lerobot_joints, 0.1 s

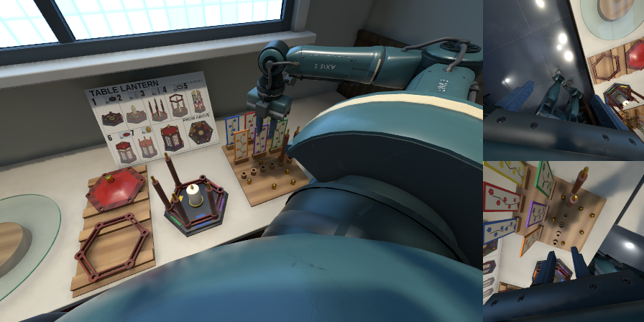R joints 78 96 -81 116 -90 86 103, 328 -455 999, 0 0 -100, -99 -13 0, 30. L joints 141 63 -110 120 -58 101 -95, 329 262 1200, -1 0 -100, 48 -88 0, 110. Torso joints 446. Base. Head -49 48. Camera 81 -60 1372, 44 -51 -74, -76 -66 0
{"right_j1.pos": 77.7, "right_j2.pos": 95.7, "right_j3.pos": -81.2, "right_j4.pos": 115.7, "right_j5.pos": -90.2, "right_j6.pos": 86.3, "right_j7.pos": 102.8, "right_grip.pos": 27, "left_j1.pos": 140.7, "left_j2.pos": 63.0, "left_j3.pos": -109.9, "left_j4.pos": 120.2, "left_j5.pos": -57.5, "left_j6.pos": 101.5, "left_j7.pos": -94.6, "left_grip.pos": 100, "t1.pos": 445.8, "forward.pos": 0.0, "left.pos": 0.0, "turn_left.pos": 0.0, "pan.pos": -49.1, "tilt.pos": 47.7}

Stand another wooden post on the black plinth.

{"right_j1.pos": 79.3, "right_j2.pos": 100.0, "right_j3.pos": -83.6, "right_j4.pos": 110.3, "right_j5.pos": -89.7, "right_j6.pos": 85.6, "right_j7.pos": 98.2, "right_grip.pos": 27, "left_j1.pos": 140.8, "left_j2.pos": 62.8, "left_j3.pos": -109.8, "left_j4.pos": 120.0, "left_j5.pos": -57.4, "left_j6.pos": 101.7, "left_j7.pos": -94.7, "left_grip.pos": 100, "t1.pos": 444.3, "forward.pos": -0.1, "left.pos": 0.1, "turn_left.pos": 0.0, "pan.pos": -49.0, "tilt.pos": 47.7}
